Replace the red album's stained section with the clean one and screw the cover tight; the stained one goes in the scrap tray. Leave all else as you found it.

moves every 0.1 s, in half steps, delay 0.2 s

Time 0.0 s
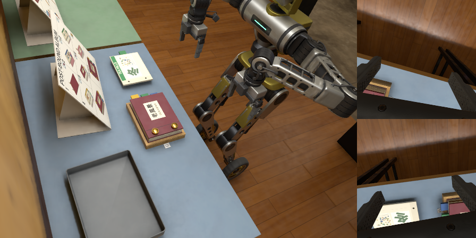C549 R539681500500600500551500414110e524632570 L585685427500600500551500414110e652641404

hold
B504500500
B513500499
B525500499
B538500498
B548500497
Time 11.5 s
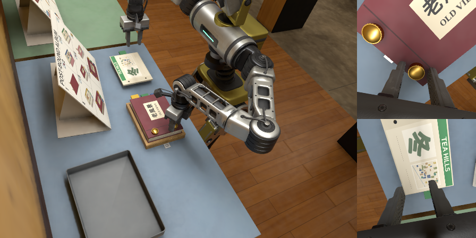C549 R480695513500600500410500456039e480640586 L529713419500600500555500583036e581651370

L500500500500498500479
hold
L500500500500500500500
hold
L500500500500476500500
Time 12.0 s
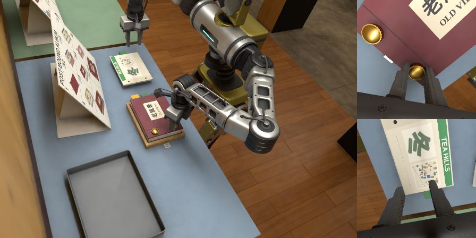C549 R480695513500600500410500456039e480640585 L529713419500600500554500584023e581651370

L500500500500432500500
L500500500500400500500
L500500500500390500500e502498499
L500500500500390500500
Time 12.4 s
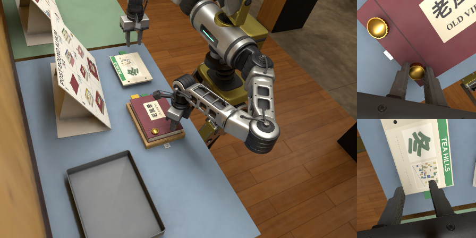C549 R480695513500600500410500456039e480640585 L529713419500600500524500597023e582652370

L500500500500390500500
L500500500500390500500
L500500500500390500500e500500500
Re499504498 L500500500500390500500
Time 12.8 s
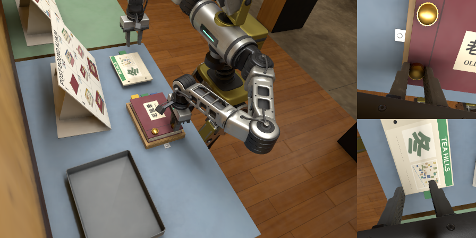C549 R480695513500600500410500456039e480640585 L529713419500600500436500577023e582652370

L500500500500390500500
L500500500500390500500
L500500500500390500500e499500498
L500500500500390500500
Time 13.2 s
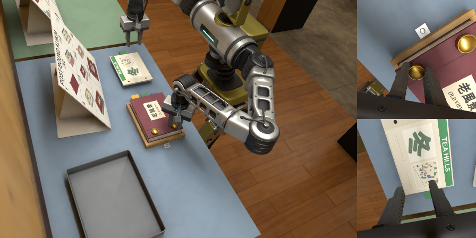C549 R480695513500600500410500456039e480641585 L529713419500600500401500515023e582653370

L500500500500390500500
L500500500500390500500e499498498
L500500500500390500500
L500500500500390500500
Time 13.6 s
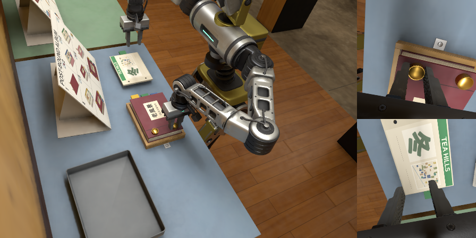C549 R480695513500600500410500456039e480640586 L529713419500600500429500430023e582653370

L500500500500390500500
L500500500500390500500e499496498
L500500500500388500500
L500500500500388500500
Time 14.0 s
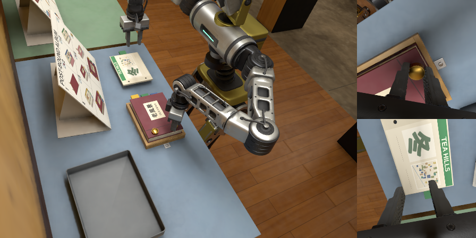C549 R480695513500600500410500456039e480641586 L529713419500600500493500400023e582653370

L500500500500390500500
L500500500500390500500
L500500500500390500500e498500501
L500500500500390500500
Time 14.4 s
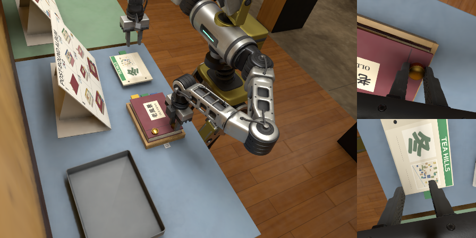C549 R480695513500600500410500456039e480641585 L529713419500600500569500428023e582654370

L500500500500390500500
L500500500500390500500
L500500500500390500500e498500501
L500500500500414500500
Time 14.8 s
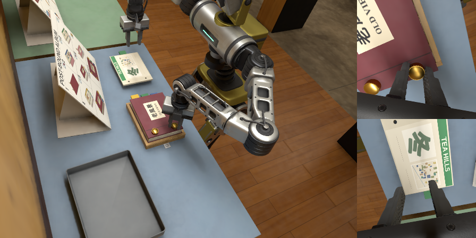C549 R480695513500600500410500456039e480640585 L529713419500600500599500513023e582655370

L500500500500458500500
hold
hold
L500500500500500500513
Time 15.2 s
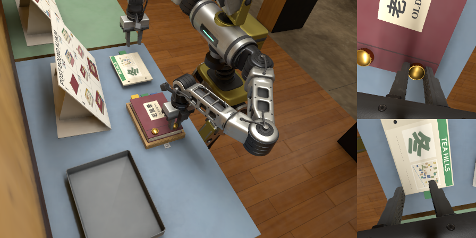C549 R480695513500600500410500456039e480640586 L529713419500600500587500550023e582654370

hold
hold
hold
L500500500500508500500
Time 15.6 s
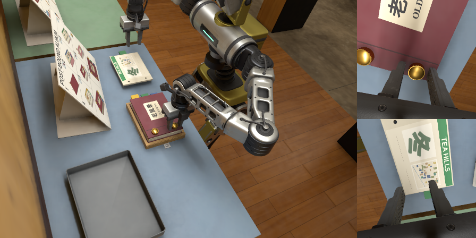C549 R480695513500600500410500456039e480640586 L529713419500600500587500550036e582655370

L500500500500546500500
L500500500500588500500
L500500500500608500500e498494501
L500500500500610500500
